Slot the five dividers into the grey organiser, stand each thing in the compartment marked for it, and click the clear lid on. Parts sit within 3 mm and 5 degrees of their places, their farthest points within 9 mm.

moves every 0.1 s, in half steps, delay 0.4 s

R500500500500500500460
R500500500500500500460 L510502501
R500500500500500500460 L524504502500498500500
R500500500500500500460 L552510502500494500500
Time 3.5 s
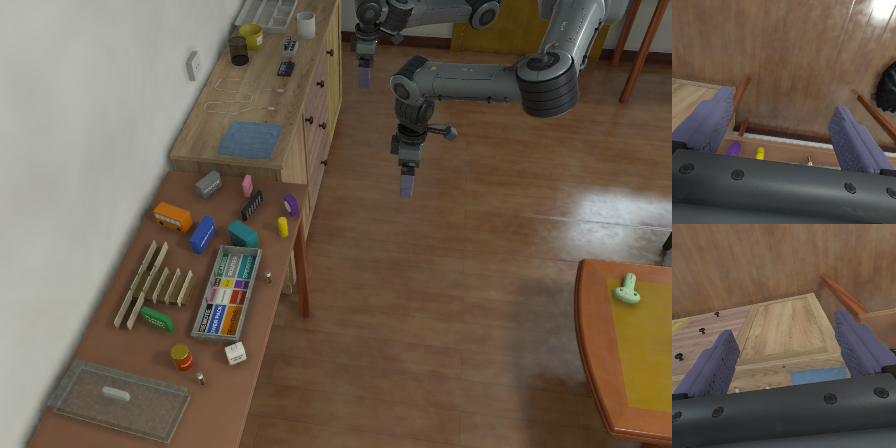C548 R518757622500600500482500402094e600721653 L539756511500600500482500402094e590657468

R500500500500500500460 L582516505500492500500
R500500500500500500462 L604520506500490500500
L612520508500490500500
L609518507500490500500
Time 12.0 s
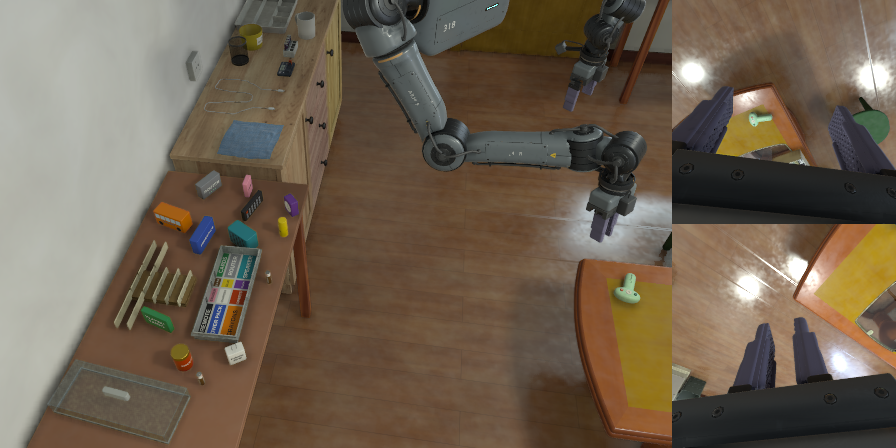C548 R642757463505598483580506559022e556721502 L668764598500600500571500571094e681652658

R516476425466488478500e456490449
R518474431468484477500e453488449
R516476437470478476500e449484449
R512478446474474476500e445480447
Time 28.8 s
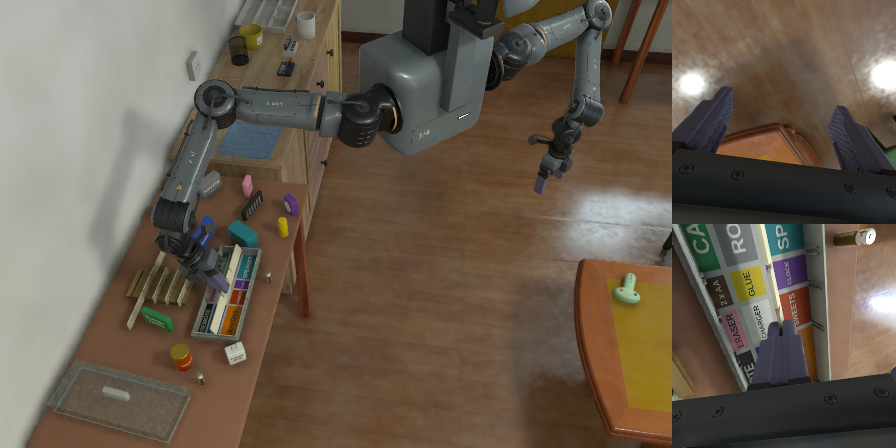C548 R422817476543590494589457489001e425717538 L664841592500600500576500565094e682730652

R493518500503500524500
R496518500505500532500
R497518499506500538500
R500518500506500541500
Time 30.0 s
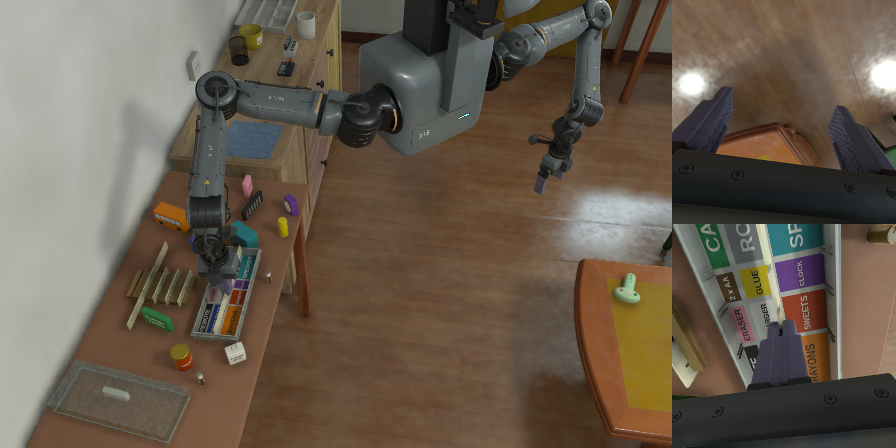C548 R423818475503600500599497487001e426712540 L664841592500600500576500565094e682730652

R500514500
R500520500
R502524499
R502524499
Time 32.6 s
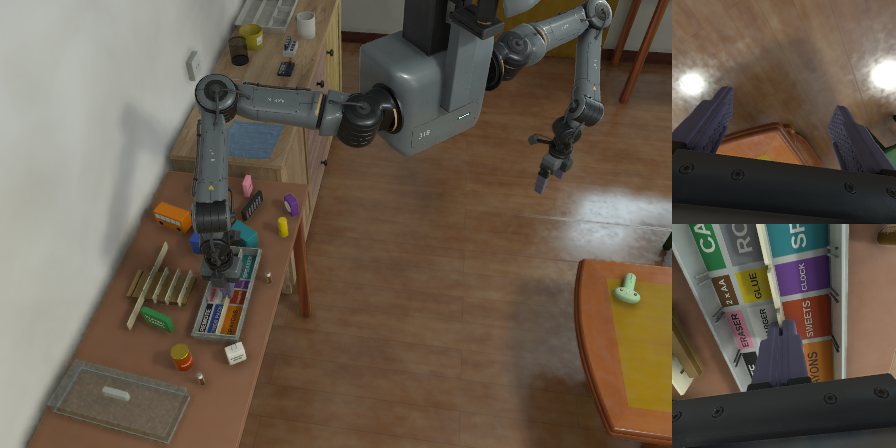C548 R423822475500600500599500487001e426713538 L664841592500600500576500565094e682730652

hold
R500482500
R499454498500500500509
R491430501
R482414501500502500500
R453428507
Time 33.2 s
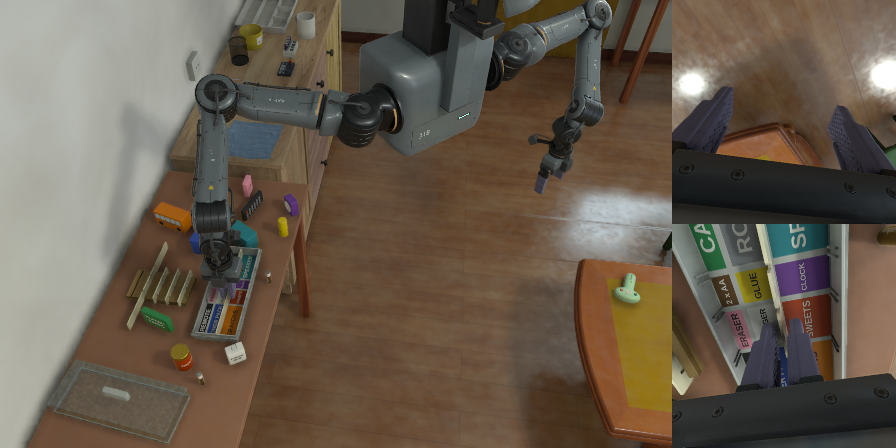C548 R423822475500600500599500487013e426713538 L664841592500600500576500565094e682730652

R414460512500502500500e505486504
R390486514e500498488
R381496515500502500500e498500478
R381500515e497506467
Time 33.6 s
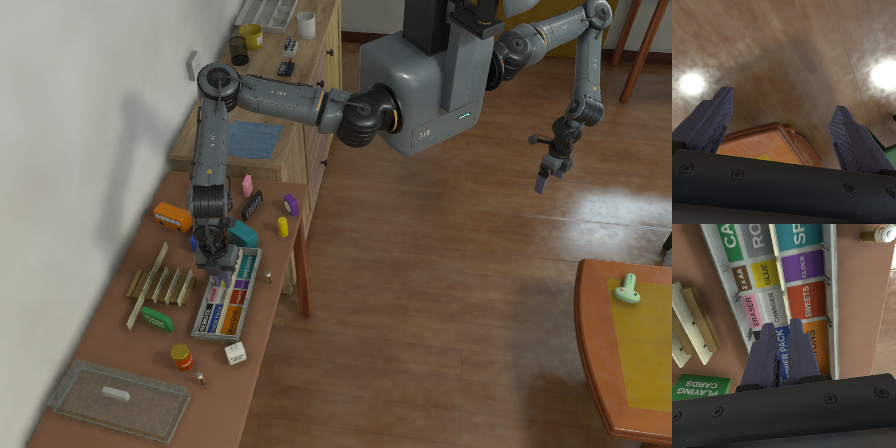C548 R421807476500600500599500487020e427707542 L664841592500600500576500565094e682730652

R381502515501502502500e497508455
R385504514
R394510514501502502500
R426516509
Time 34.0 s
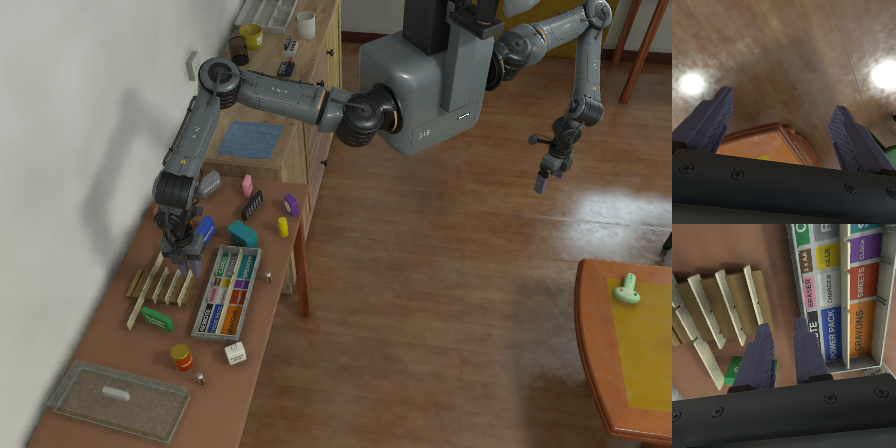C548 R399802479501600500599499485022e428704541 L664841592500600500576500565094e682730652

R465522504
R491520501
hold
R500502500
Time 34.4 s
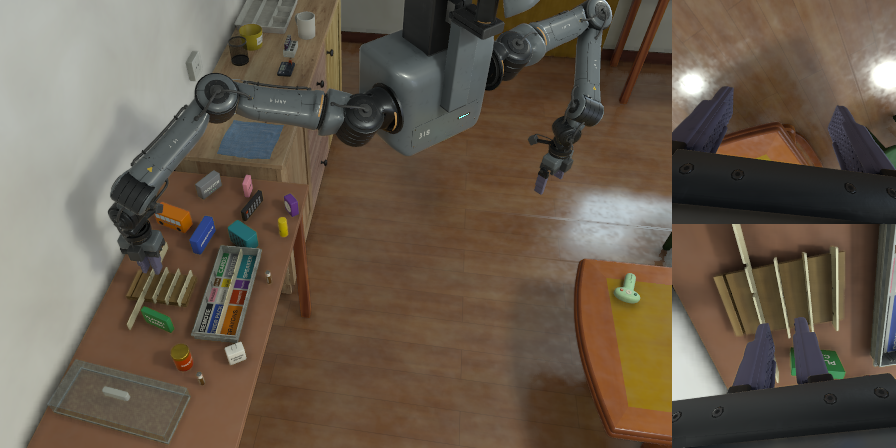C548 R374803482501600500599499484022e427708529 L664841592500600500576500565094e682730652

hold
hold
hold
hold
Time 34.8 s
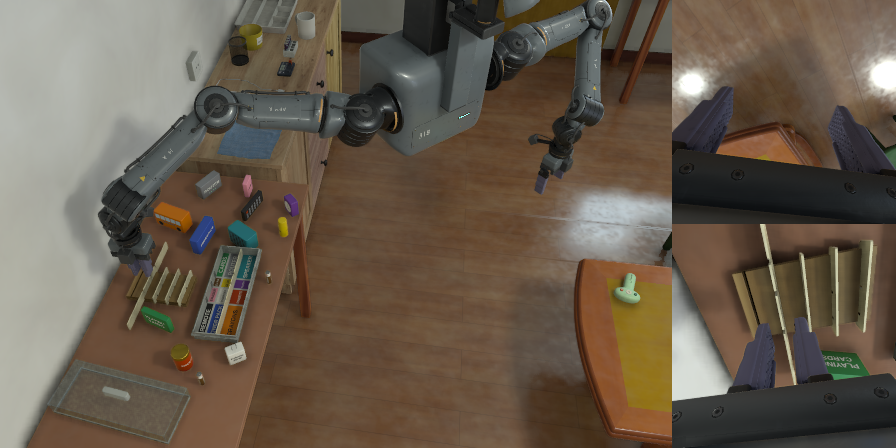C548 R369806483500600500599500484022e427711525 L665841593500600500576500565094e682730652

R497510499
R496522500
R496542500
R497556499498502501500
R499550498
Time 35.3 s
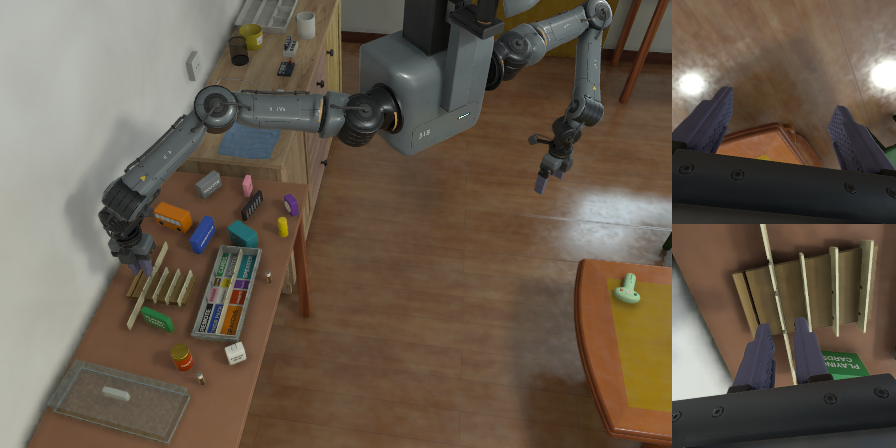C548 R369806483500600500599500484022e427711525 L664841592500600500576500565094e682730652

R500538500500500500478
R498524501
R498512501
hold
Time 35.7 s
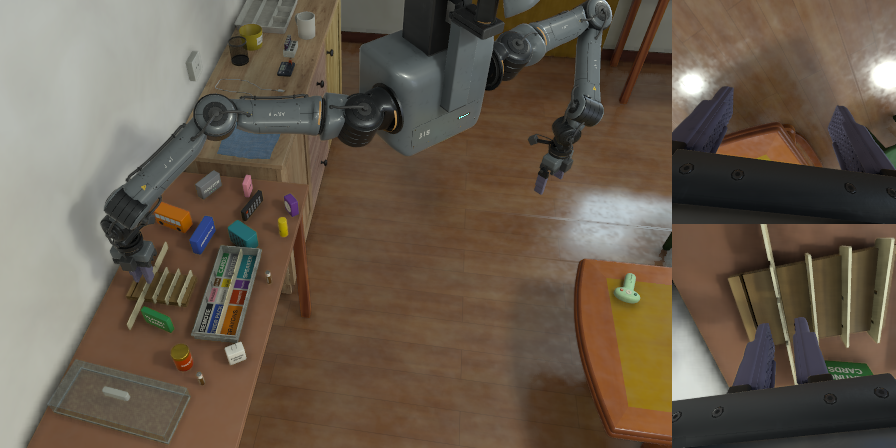C548 R368815483500600500599500483022e426716524 L664841592500600500576500565094e682730652

hold
hold
hold
hold
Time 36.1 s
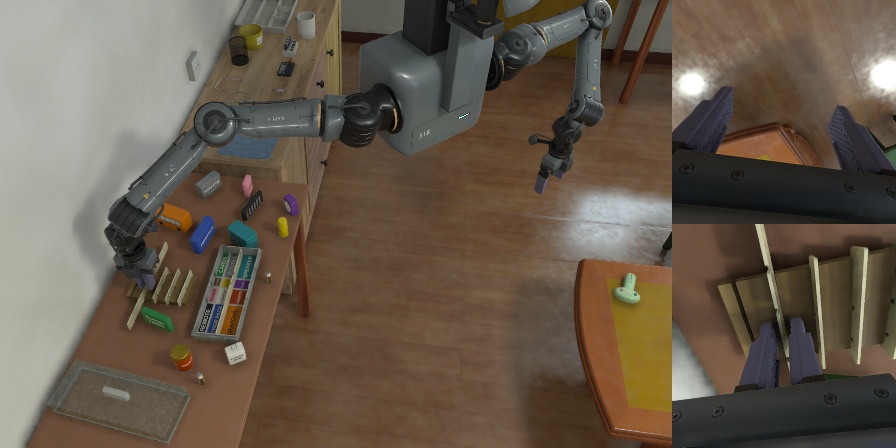C548 R368821483500600500599500483008e426720523 L664841592500600500576500565094e682730652

R500496500
R500488500
R500468500
R503446501499500498500
R517428497499500494500
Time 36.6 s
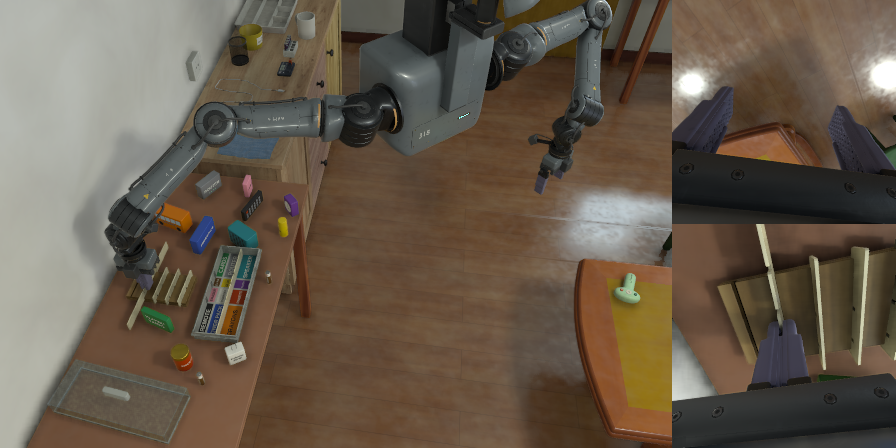C548 R368821483500600500599500483001e426720523 L664841592500600500576500565094e682730652

R539424495498498489500
R576452490497498479500
R610484486495498468500
R626498486495496464500
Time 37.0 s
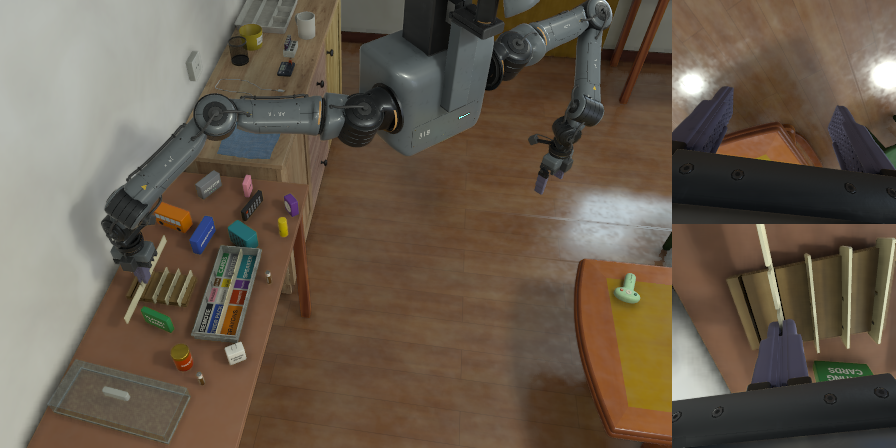C548 R369812483501600499599499483001e426715524 L664841592500600500576500565094e682730652

R626500486495496464500
R619506485496496465500e499502522
R609514489498498469500e498508513
R570534493499498479500
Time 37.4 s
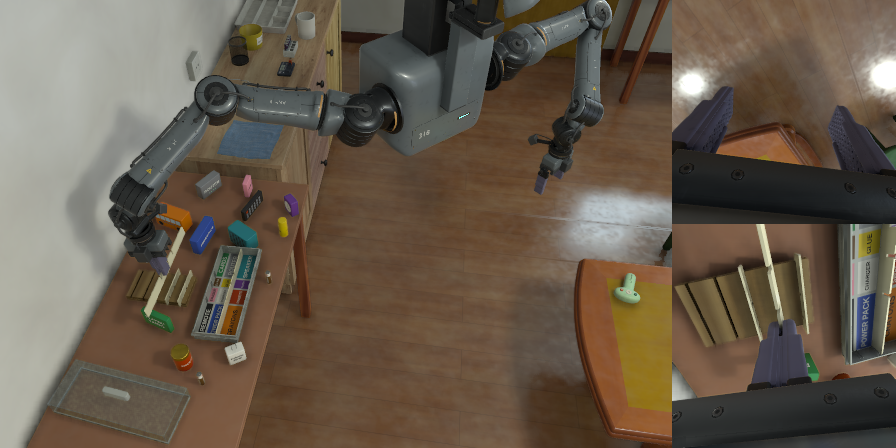C548 R388803480518598496597481485001e427708531 L664841592500600500576500565094e682730652

R528550497
R506544499
R500528500
hold
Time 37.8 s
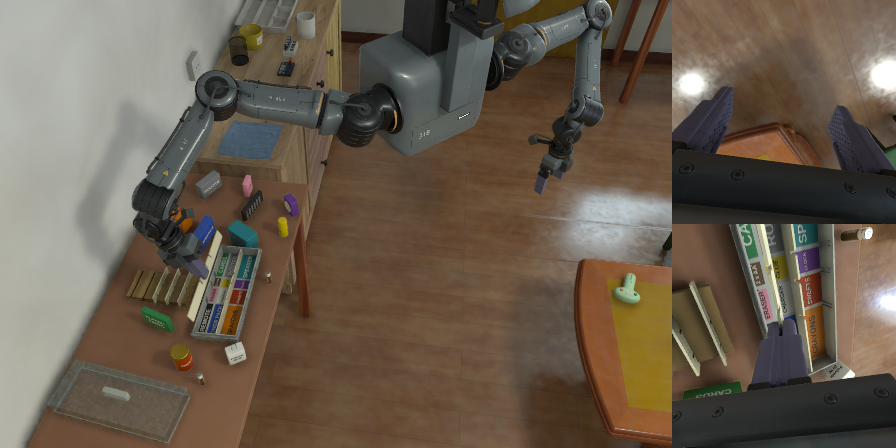C548 R412805477540591495591459488001e426709536 L664841592500600500576500565094e682730652

R500504500
hold
R500500500
hold
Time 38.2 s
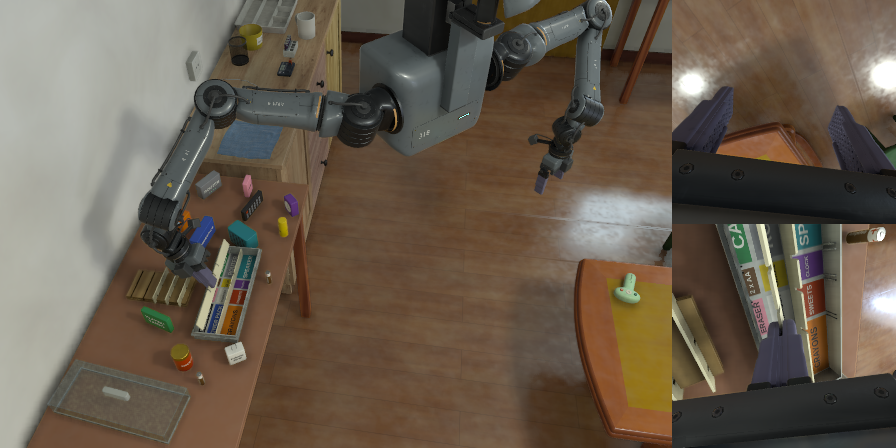C548 R414813477542591495590458488001e425714535 L664841592500600500576500565094e682730652

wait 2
R497504499
R496510500498500501500
R497512499
R500512500
R500512500
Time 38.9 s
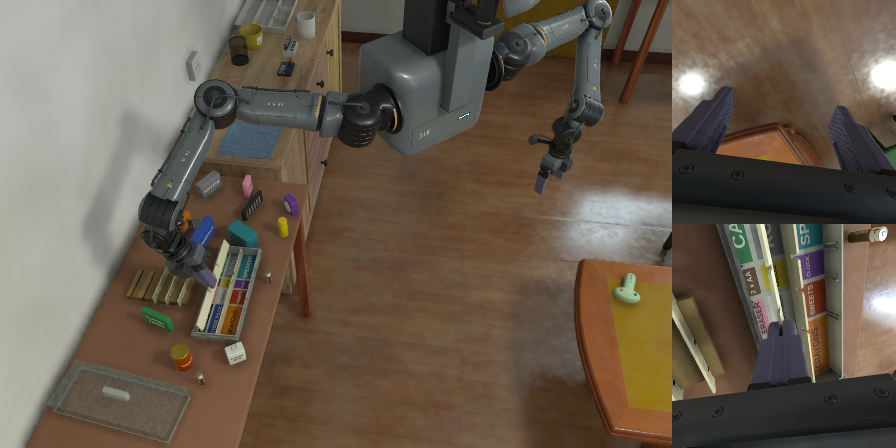C548 R413813477542591495590458488001e425714535 L664841592500600500576500565094e682730652

R500516500
R500520500
R500520500
R499516498
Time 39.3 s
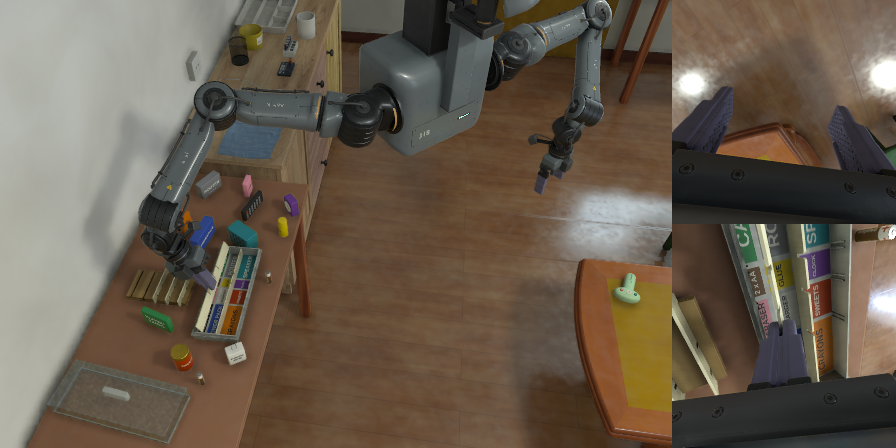C548 R413815477542591494590458489001e425716535 L664841592500600500576500565094e682730652

R496516500
R493516500
R491516501
R491516501501500513500
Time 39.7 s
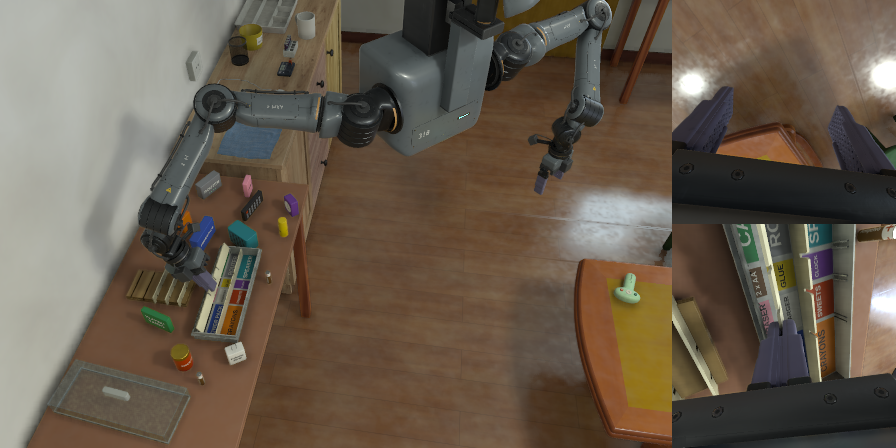C548 R413817477543590494589457489001e425716534 L664841592500600500576500565094e682730652

R493516500503500524500
R496516500503500533500
R497516499505500539500
R498516501504500542500
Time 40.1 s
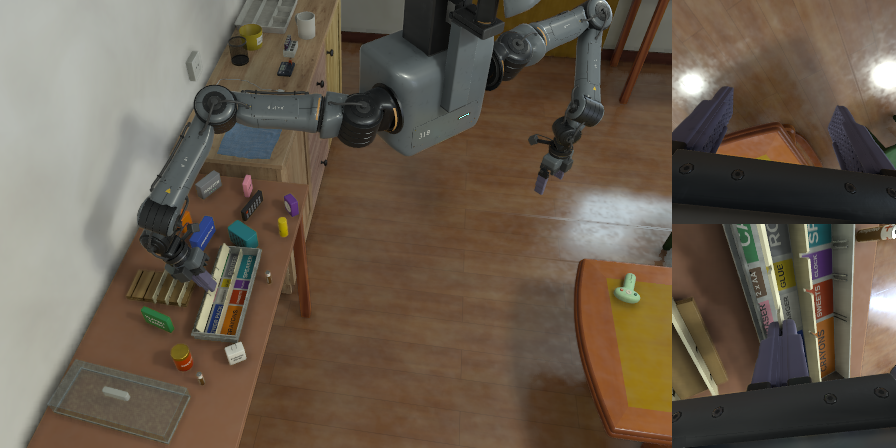C548 R413817477544590494589456489001e425717534 L664841592500600500576500565094e682730652

R500516500506500541500
R500514500504500535500
R500512500503500528500
R500508500501500518500
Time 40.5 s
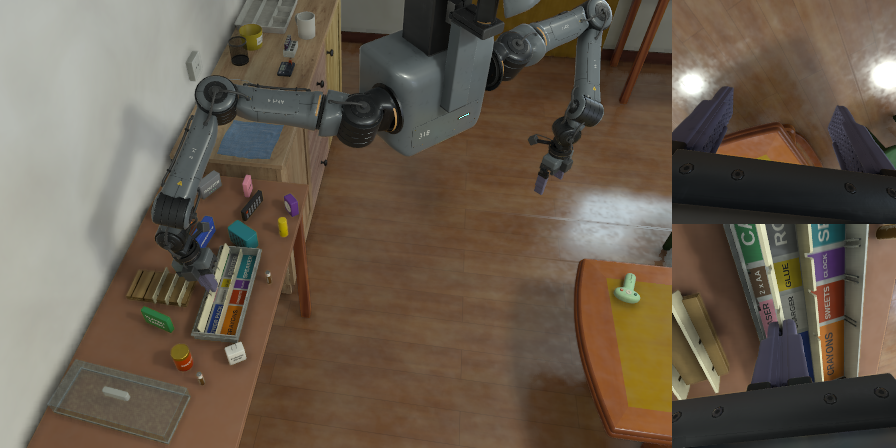C548 R414817477524597497596476488001e425714539 L664841592500600500576500565094e682730652

hold
hold
R500512500
R500518500
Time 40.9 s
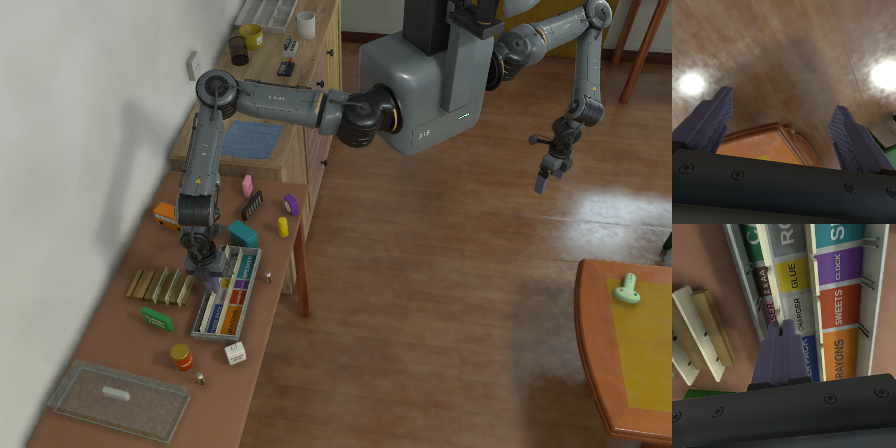C548 R414818477501600499599499487001e426712540 L664841592500600500576500565094e682730652

R500522500
R500522500
R500520500
R500518500
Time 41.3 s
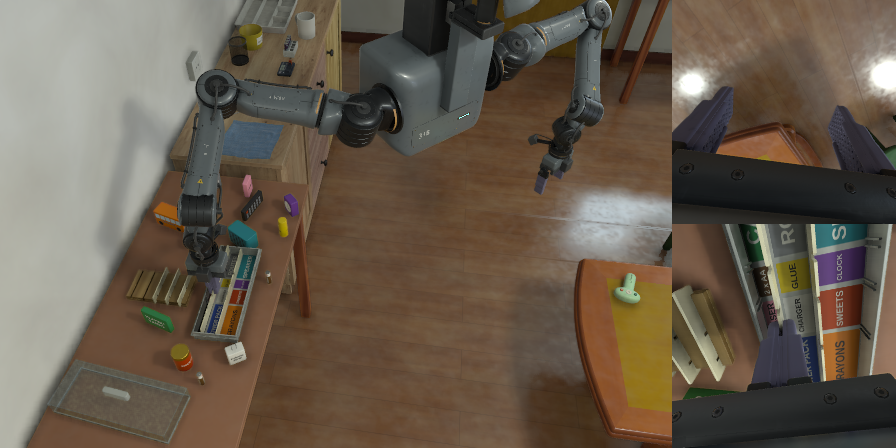C548 R414819477500600499599500487001e426711541 L664841592500600500576500565094e682730652

hold
hold
R500512500
hold
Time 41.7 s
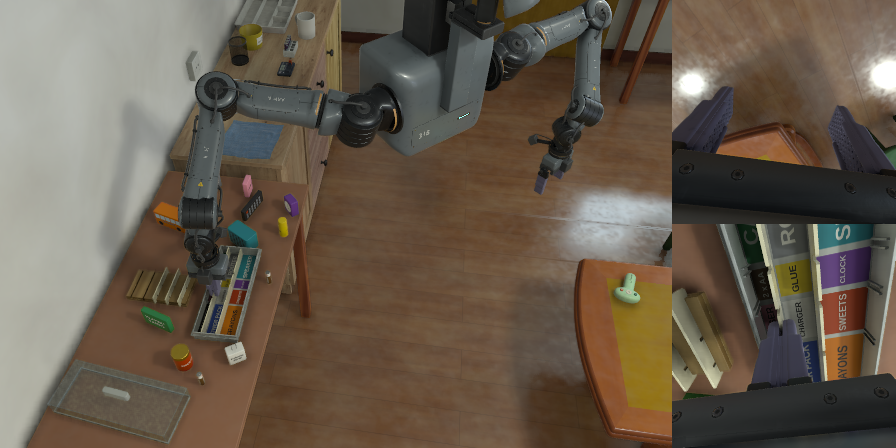C548 R414821477500600499599500487001e426712540 L664841592500600500576500565094e682730652

R501500502500500500500
hold
R500500500
hold
R500500500500500500512
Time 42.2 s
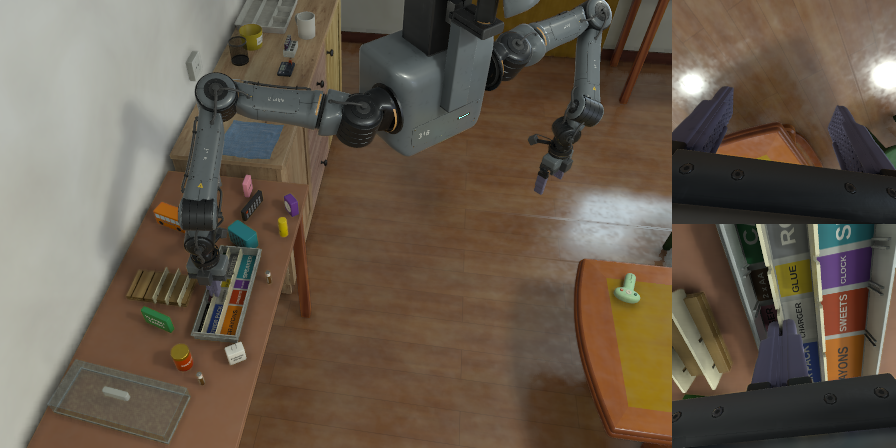C548 R414821477500600499599500487001e426713539 L664841592500600500576500565094e682730652

hold
hold
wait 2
R499502498
R499500498
